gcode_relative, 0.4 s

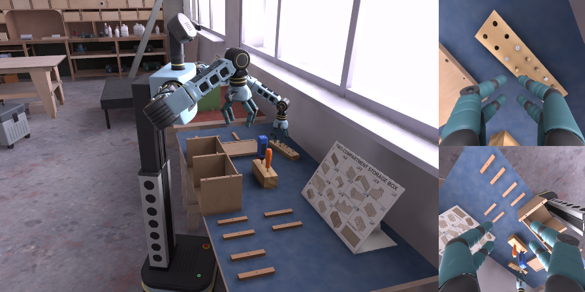R 373 -371 1321, 6 3 -100, -94 34 -4, 60, tips 19 -38 131, 19 38 131, -19 38 131, -19 -39 131. L 558 337 938, -4 1 -100, 97 -23 -4, 15, tips 19 16 131, 19 -15 131, -19 -16 131, -19 16 131. Base. Camera 454 -1451 1735, -13 89 -43, 99 14 -1

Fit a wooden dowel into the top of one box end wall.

T1 G91 G1 X0.0 Y0.0 Z0.0 A0.0 B0.0 C0.0 S59.4
T2 G91 G1 X1.0 Y0.8 Z-0.7 A-0.2 B-0.1 C0.1 S14.8
